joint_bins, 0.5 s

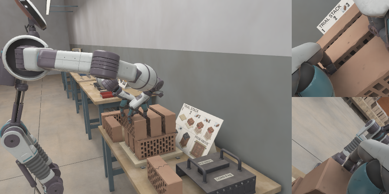R joints 102 56 -107 92 118 -93 -147, 573 -339 270, 2 20 -98, -100 10 0, 44, tips 20 14 153, 23 101 155, 8 56 79. L joints 90 7 -97 104 35 -97 89, 582 -198 270, 2 19 -98, -100 10 0, 44, tips 23 -13 153, 21 -101 155, 9 -55 79. Torso joints 525. Base. Camera 52 -1561 752, 42 87 -25, 89 -44 -5

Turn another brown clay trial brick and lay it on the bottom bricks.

127 127 128 126 128 128 127 99 125 97 134 125 159 134 128 128 128 127 128 127 127 127 129 128 100 127 158 133 123 97 134 128 128 128 128 128 128 128
